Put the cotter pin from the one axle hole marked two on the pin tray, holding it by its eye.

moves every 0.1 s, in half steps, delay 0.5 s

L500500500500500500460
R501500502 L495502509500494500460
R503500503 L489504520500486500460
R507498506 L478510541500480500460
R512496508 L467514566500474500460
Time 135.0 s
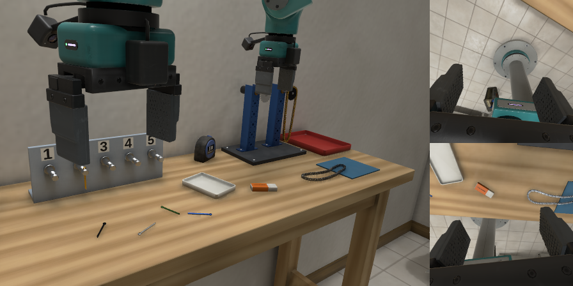C517 R538533458501600500562500578094 L478531332500600500562500578094

R516496513 L458522582500472500460
R517496515 L454524588500470500460
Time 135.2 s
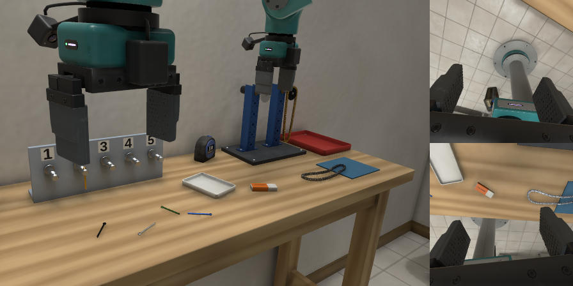C517 R539533458501600500562500578094 L478531332500600500562500579090

R518496517 L453528591500470500462
R519494516 L457528589501470502500
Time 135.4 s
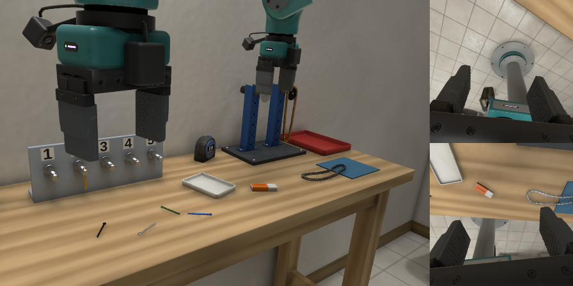C517 R539533459501600500562500578094 L476531335500600500557500582072

R519494516 L457532589501470502500
R519496516 L454534588502470499500
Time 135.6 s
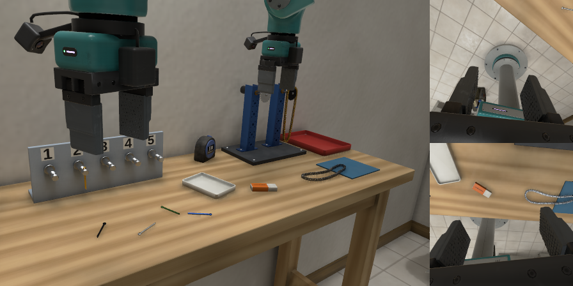C517 R541533460500600500562500578094 L472533343500600499548500588054

R519496516 L455536586502470499500
R519496516 L456536587501470502500
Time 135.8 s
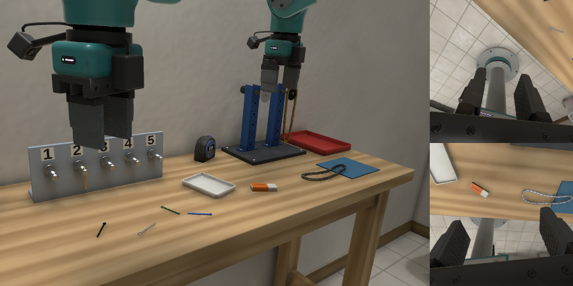C517 R542532462501600500562500578094 L467536353501600499537501593036

R519496516 L457538585501472502500
R519494516 L457540585501472502500
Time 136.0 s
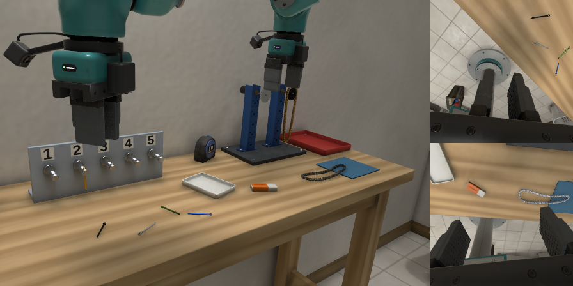C517 R545532463500600500562500578094 L462539363500600499526501597018

R519494516 L459542584500470500500
R519496516 L459546584500470500500
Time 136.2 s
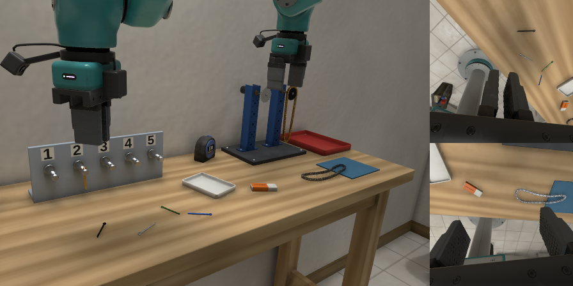C517 R547531465500600500562500578094 L457543372501600500515500599011

R517496515 L462544576501472502500
R516496513 L467542568501470502500
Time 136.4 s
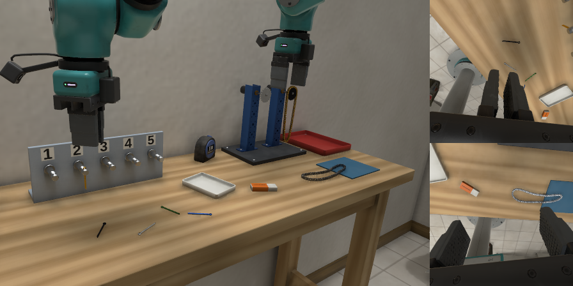C517 R549531467501600500562500578094 L452547382500600500503500600011

R513496510 L476534551501472502500
R508498508 L484524530501478502500
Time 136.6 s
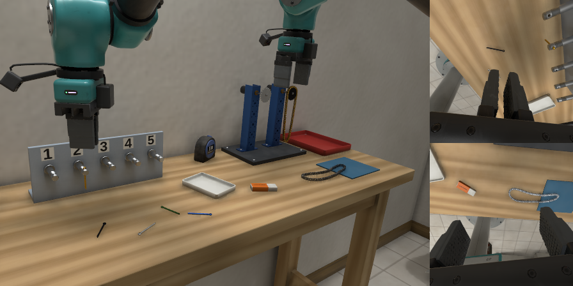C517 R551530469500600500562500578094 L447552391500600500492500600011

L493510514500486500500
R503500501 L496504506
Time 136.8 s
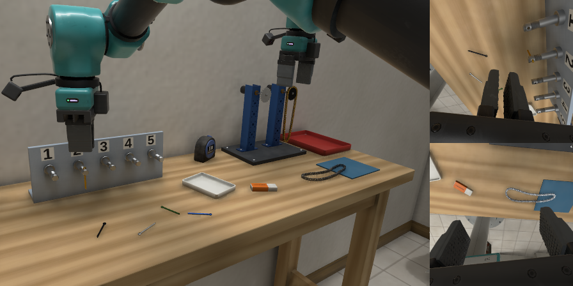C517 R553530471500600500562500578094 L442557400501600499481501598011

hold
R500500500
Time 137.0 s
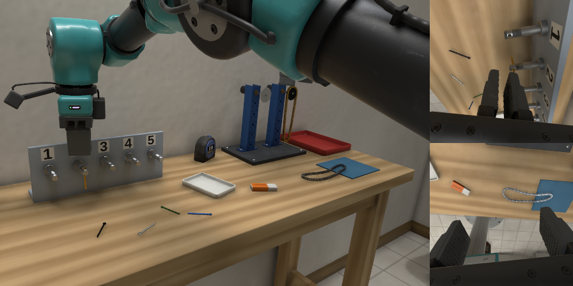C517 R554529472500600500562500578094 L440560405500600500472501596011

hold
L498508501
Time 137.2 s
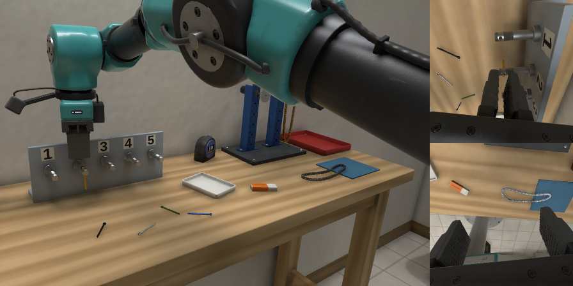C517 R555529473500600500562500578094 L437563409500600500463500593011

L496520500
L495526498
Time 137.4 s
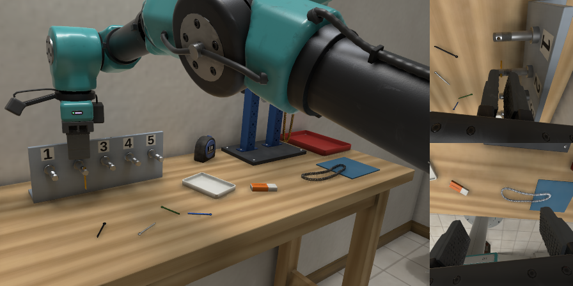C517 R556529473500600500562500578094 L437564409500600499461501592011

L496526500
L498520501
L498514501
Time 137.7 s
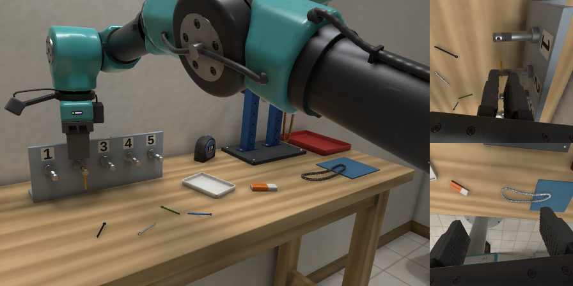C517 R555529473501600500562500578094 L437563409500600499461501592011

hold
hold
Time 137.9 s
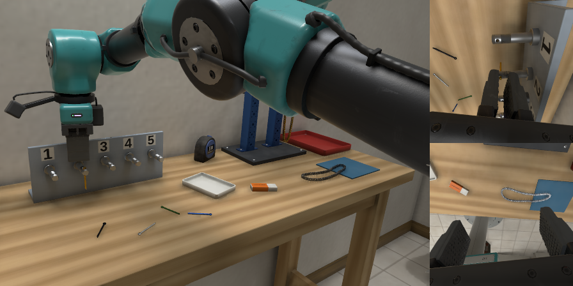C517 R555529473501600500562500578094 L437565410500600499462501592011

L500500500501500502497
hold
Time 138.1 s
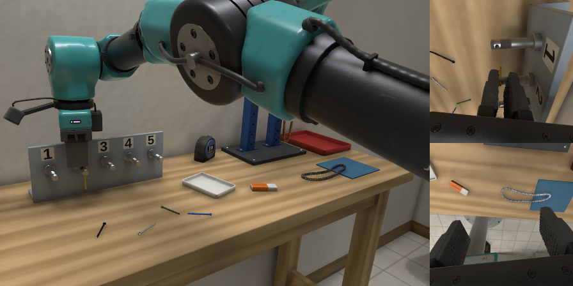C517 R555529473501600500562500578094 L436568409500600499462501592011

hold
L500500500500500500497
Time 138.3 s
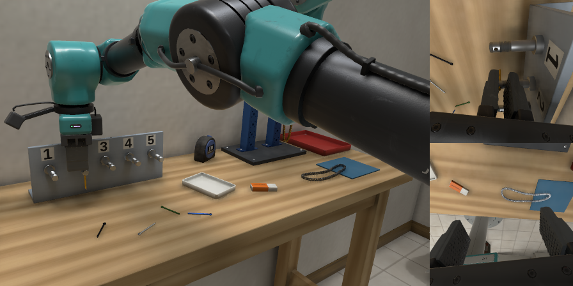C517 R555529473501600500562500578094 L436570409500600499462501592011

hold
L500502500
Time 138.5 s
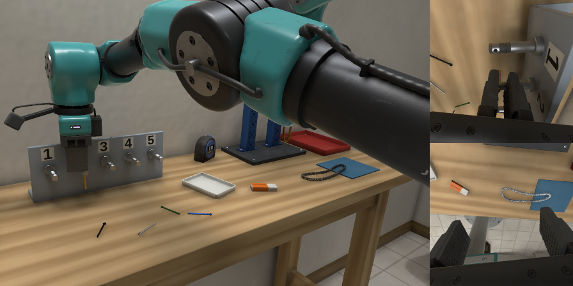C517 R555529473501600500562500578094 L436570409500600500462501592011

hold
hold
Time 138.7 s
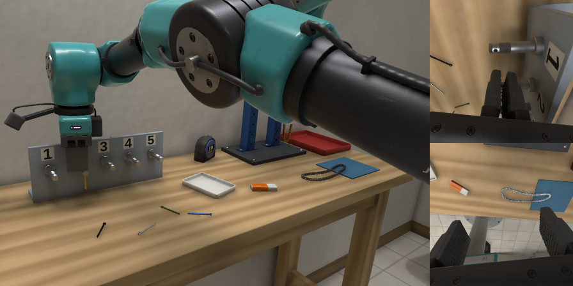C517 R555529473501600500562500578094 L436570409500600500462500592007

L500492500500500500507
L500480500
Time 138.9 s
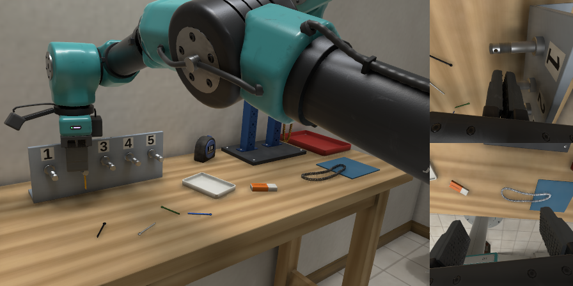C517 R555529473501600500562500578094 L436570409500600500462500592004

L500462500
L500454500
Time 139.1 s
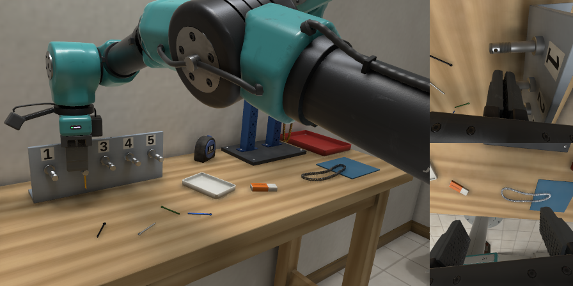C517 R555529473501600500562500578094 L436570409500600500462500592003

L500448500
L503448501
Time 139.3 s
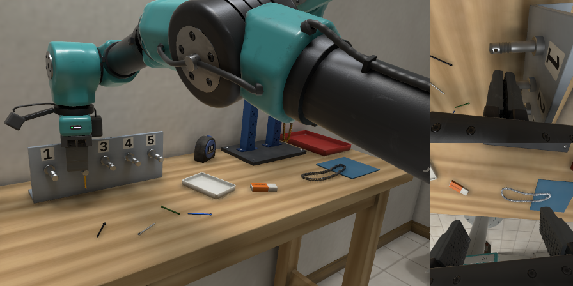C517 R555529473501600500562500578094 L436570409500600500462500592003

L514454503500506504500
L529466507499512509500
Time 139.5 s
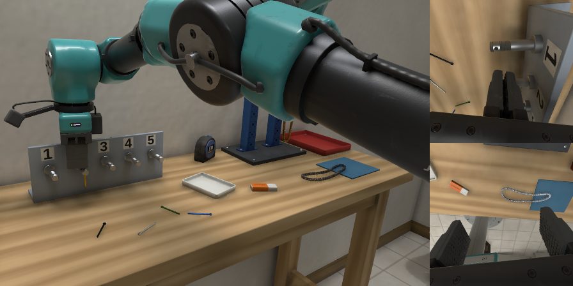C517 R555529473501600500562500578094 L436568409500600500462500592003

L551482514498518512500
L571498520499520513500
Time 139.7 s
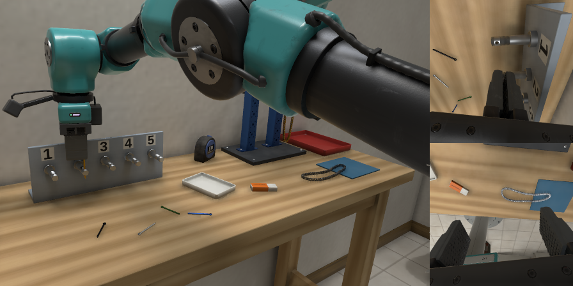C517 R555529473501600500562500578094 L436563409500600500462500592003

L585508528500522515500
L589516532500522515500
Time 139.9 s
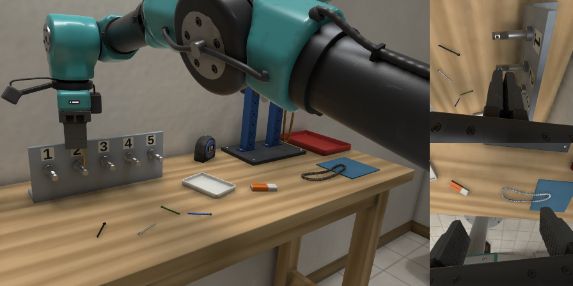C517 R555529473501600500562500578094 L436557409500600500462500592003

L590524539500522515500
L585528543500522515500
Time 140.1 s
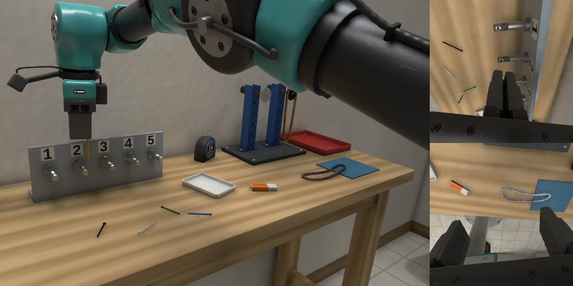C517 R555529473501600500562500578094 L438554410497600500465499594003

L584532546500522515500
L582534546500522515500
